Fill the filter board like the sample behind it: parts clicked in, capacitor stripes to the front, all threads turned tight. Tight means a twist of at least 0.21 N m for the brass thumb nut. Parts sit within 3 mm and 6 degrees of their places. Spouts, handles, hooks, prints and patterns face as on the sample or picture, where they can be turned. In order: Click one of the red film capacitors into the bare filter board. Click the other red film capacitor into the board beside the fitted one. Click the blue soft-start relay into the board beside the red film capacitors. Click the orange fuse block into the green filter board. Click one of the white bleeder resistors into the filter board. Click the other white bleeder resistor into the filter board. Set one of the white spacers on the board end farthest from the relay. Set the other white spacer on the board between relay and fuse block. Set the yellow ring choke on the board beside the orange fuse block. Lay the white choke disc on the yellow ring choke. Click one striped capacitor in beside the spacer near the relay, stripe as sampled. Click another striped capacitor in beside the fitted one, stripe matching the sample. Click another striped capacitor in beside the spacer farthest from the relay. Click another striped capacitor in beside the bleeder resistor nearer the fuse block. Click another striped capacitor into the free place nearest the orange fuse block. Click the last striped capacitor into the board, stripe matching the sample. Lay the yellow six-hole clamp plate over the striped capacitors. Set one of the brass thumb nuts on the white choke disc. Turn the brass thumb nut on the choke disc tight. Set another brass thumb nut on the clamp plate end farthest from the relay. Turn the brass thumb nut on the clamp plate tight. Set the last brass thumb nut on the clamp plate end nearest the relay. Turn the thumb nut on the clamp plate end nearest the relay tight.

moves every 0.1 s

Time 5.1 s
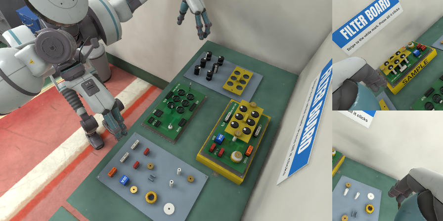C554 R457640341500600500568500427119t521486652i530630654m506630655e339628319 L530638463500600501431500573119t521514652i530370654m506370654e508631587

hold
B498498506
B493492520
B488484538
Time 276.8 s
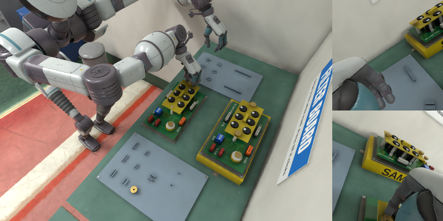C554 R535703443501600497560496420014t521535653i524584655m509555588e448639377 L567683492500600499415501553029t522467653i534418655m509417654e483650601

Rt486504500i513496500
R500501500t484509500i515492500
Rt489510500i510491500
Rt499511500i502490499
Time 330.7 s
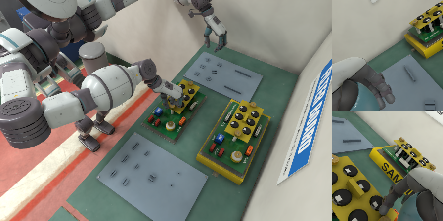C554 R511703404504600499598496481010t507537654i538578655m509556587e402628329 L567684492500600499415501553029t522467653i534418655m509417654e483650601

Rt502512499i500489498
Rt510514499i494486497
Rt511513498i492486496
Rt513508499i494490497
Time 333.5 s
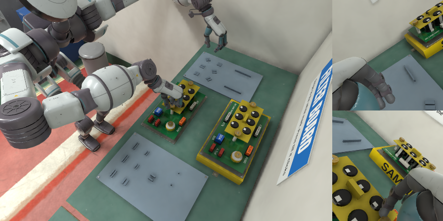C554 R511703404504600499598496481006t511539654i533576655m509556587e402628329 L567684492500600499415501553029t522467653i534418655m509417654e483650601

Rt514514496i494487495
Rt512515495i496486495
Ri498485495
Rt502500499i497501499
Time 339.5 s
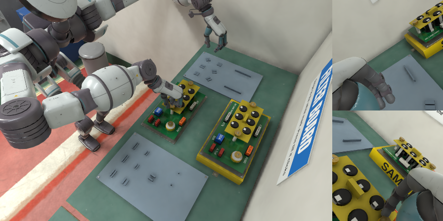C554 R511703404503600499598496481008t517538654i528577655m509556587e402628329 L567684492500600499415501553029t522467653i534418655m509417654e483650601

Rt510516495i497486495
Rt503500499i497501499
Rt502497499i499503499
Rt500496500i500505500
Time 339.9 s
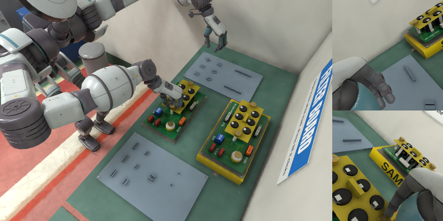C554 R511703404503600499598496481011t521536654i523579655m509556587e402628329 L567684492500600499415501553029t522467653i534418655m509417654e483650601

Rt497497500i503503500
Rt490500500i509500500
Rt485505500i514495500
Rt485509500i514492500
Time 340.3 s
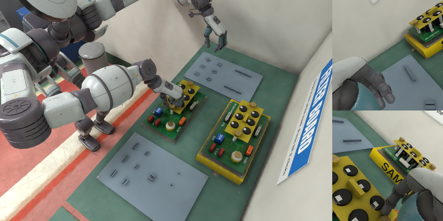C554 R511703404504600499598496481014t512534653i533581655m509556587e402628329 L567684492500600499415501553029t522467653i534418655m509417654e483650601

Rt492510500i508491500
Rt502511499i500489498
Rt510514498i494486496
Rt512513498i493486496
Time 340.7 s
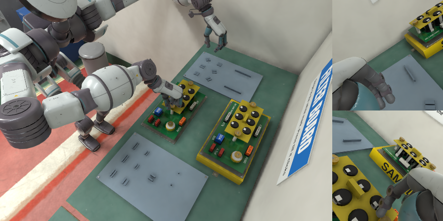C554 R511703404503600499598496481000t506545653i540571654m509556587e402628329 L567684492500600499415501553029t522467653i534418655m509417654e483650601

Rt513508499i494490497
Rt513508499i494491497
Rt513508498i493491495
Rt514510497i493490495
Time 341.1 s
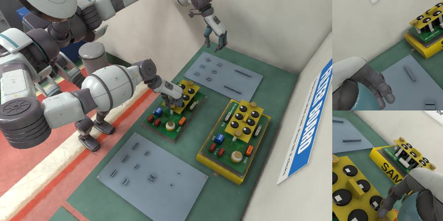C554 R511703404504600499598496481002t509542653i536572655m509556587e402628329 L567684492500600499415501553029t522467653i534418655m509417654e483650601

Rt515511496i493489495
Rt515512496i494488495
Rt514514496i494487495
Rt513516495
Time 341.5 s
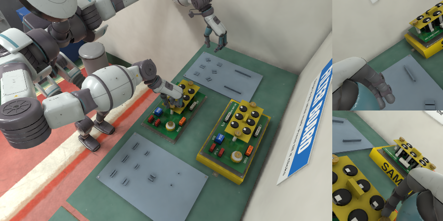C554 R511703404504600499598496481009t517537653i528577655m509556587e402628329 L567684492500600499415501553029t522467653i534418655m509417654e483650601

hold
Rt503499500i498502500
R500500501t502496500i499505500
Rt500497500i501504500
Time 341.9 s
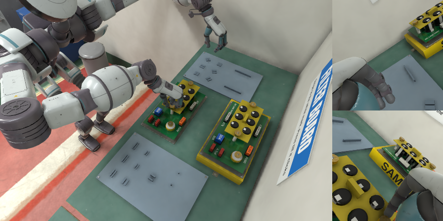C554 R511703404504600499598496481014t521534654i524580655m509556587e402628329 L567684492500600499415501553029t522467653i534418655m509417654e483650601

Rt494499500i507501500
Rt487504500i513497500
Rt484508500i515493500
Rt488509499i510491499
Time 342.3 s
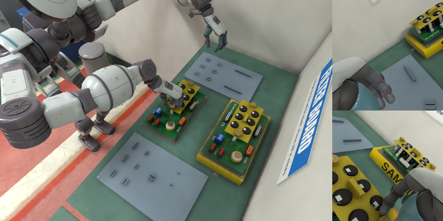C554 R511703404504600499598496481011t509536654i537579655m509556587e402628329 L567684492500600499415501553029t522467653i534418655m509417654e483650601

Rt497510499i502490499
Rt507513499i495488497
Rt512514498i493486496
Rt514509500i494489497
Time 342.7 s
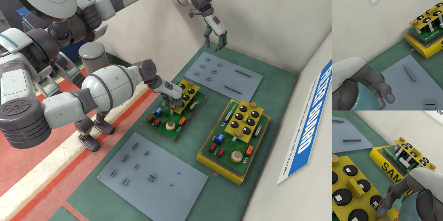C554 R511703404504600499598496481000t506544653i539571655m509556587e402628329 L567684492500600499415501553029t522467653i534418655m509417654e483650601

Rt513509499
Rt514509499i494490496
Rt514510497i493490495
Rt515510497i492489495
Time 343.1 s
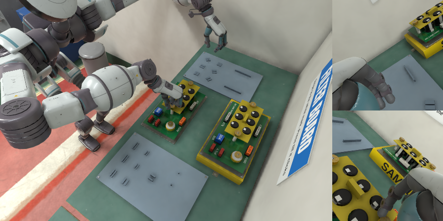C554 R511703404504600499598496481003t509542654i536573655m509556587e402628329 L567684492500600499415501553029t522467653i534418655m509417654e483650601

Rt516512496i493488495
Rt516513496i494487495
Ri495486495
Rt511516495
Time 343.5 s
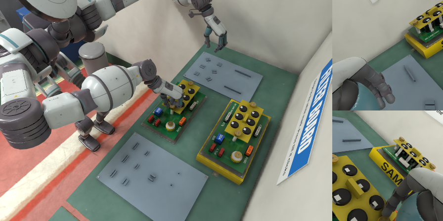C554 R511703404504600499598496481010t519537654i526578655m509556587e402629329 L567684492500600499415501553029t522467653i534418655m509417654e483650601

Rt503500499i497501499
Rt500497499i499504499
Rt499496500i500504500
Rt496498500i505502500
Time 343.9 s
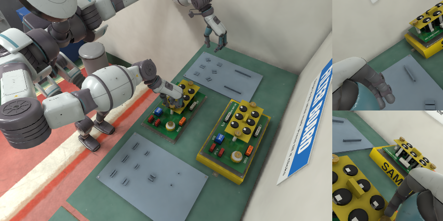C554 R511703404504600499598496481014t522534653i524581654m509556587e402629329 L567684492500600499415501553029t522467653i534418655m509417654e483650601

Rt489501500i511499500
Rt485506500i515494500
Rt486509500i513492500
Rt494510500i506491500
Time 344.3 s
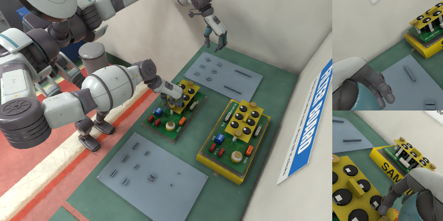C554 R511703404504600499598496481008t506538654i539577655m509556587e402628329 L567684492500600499415501553029t522467653i534418655m509417654e483650601

Rt504512499i498489498
Rt511514498i493486496
Rt513509499i493489496
hold
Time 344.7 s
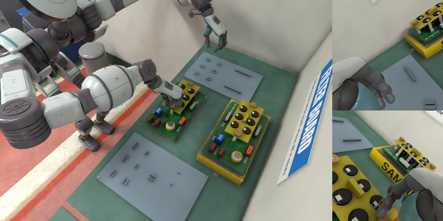C554 R511703404504600499598496481000t507545653i539570654m509556587e402629329 L567684492500600499415501553029t522467653i534418655m509417654e483650601

Rt513508499i494490496
Rt513510498i494490496
Rt514511497i493490496
Rt514512496i493489495
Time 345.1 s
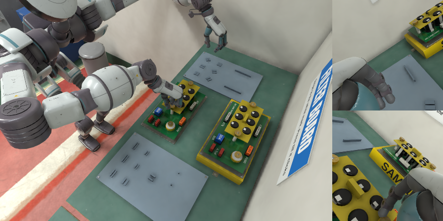C554 R511703404504600499598496481004t511541654i534574655m509556587e402628329 L567684492500600499415501553029t522467653i534418655m509417654e483650601

Rt514513496i493488495
Rt513514495i494487495
hold
Rt505500499i497501499
